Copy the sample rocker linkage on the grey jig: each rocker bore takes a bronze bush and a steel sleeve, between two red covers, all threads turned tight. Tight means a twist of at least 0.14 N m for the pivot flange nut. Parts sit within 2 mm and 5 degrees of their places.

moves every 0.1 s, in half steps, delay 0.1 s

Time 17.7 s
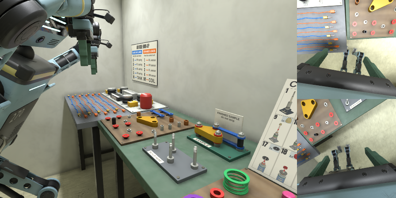C513 R448506400500600501523501403110e440481328 L427519483501600500523499403110e390489546

hold
B500499499
B502495497
B504491494
B505486490
B506481487
B508477484
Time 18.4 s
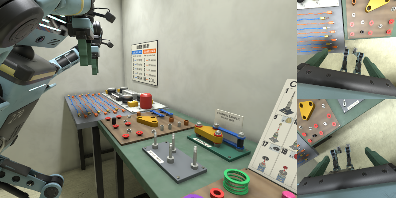C513 R450506395500600500521500402110e441481323 L430519478501600499521499402110e395489542

B510474482
B511471480
B511468478
B512465476
B512464475
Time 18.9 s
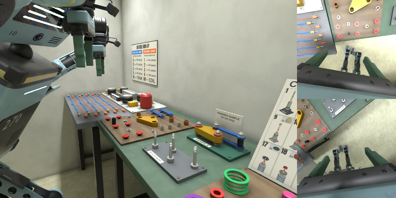C513 R456506374500600500514500401110e442481303 L443519458501600499514499401110e412489524

B513463474
B513463474
B513463474
B512464475
B512465476
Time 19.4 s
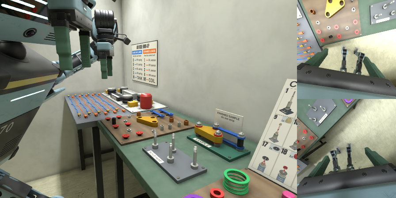C513 R462506344500600501504501400110e441481275 L457519429501600500504500400110e433489498

B512467477
B511469479
B510472481
B508476483
B507480486
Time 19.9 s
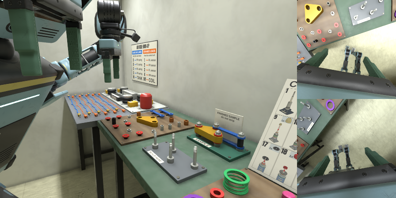C513 R465506317500600501496501400110e439481251 L468519403501600500496500400110e449489474

B506484489
B504489492
B502493495
hold
hold
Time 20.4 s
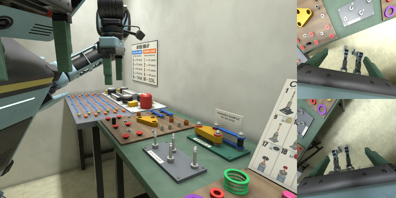C513 R466506305500600501492501400110e436481240 L472519391501600500492500400110e456489463

hold
hold
hold
hold
hold
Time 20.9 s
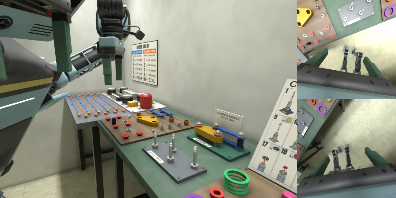C513 R466506306500600501492501400110e436481240 L471519391501600499492500400110e456489463

L505504513500504500460
L511510527500510500460
L520518553500514500460
L527526576500516500460
L531532590500518500460
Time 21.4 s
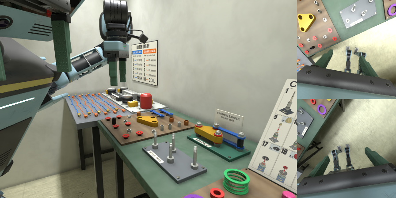C513 R466506306500600501492501400110e436481240 L475522400501600499484500401075e454492467

L534534599500522500463e459544557
L536536599500524500500e455544555
L536536599502524500500e458540545
L536534599502524500500e457536541
L536534599500526500500
